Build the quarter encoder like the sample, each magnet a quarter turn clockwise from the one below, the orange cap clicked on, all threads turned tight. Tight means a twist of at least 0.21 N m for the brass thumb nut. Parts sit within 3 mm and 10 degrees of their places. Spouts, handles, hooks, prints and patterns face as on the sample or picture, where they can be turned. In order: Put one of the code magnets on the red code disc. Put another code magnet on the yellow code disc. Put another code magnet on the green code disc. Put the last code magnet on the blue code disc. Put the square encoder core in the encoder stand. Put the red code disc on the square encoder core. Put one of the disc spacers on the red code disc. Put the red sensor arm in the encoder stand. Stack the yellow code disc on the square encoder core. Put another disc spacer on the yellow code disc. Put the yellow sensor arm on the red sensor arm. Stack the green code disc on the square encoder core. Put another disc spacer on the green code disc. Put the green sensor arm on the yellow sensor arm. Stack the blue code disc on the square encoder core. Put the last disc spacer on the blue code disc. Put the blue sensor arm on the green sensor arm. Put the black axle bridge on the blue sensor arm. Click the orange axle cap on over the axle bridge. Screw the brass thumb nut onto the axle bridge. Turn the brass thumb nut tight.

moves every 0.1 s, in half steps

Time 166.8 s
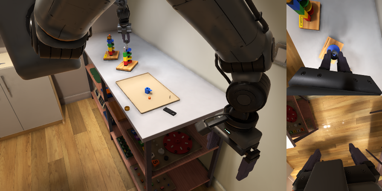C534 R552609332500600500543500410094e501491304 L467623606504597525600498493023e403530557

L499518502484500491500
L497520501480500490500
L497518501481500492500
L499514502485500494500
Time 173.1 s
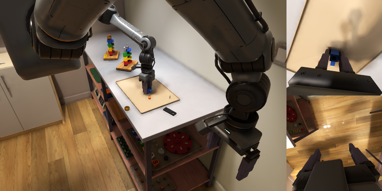C534 R552609332500600500543500410094e501491304 L502667505500600500563500578033e449559536

hold
L500500500500500500467
hold
hold
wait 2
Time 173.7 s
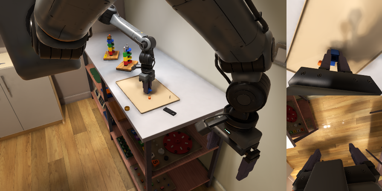C534 R552609332500600500543500410094e501491304 L502667505500600500563500578024e449559536

hold
hold
hold
L498482506500490500500
L495466513500480500500
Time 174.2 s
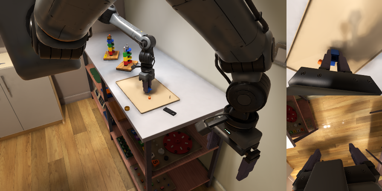C534 R552609331500600500543500410094e501491304 L502664505500600500558500581023e448558537

L486460533500472500500
L478464549500466500500
L473466560500462500500
L472468562498462499500
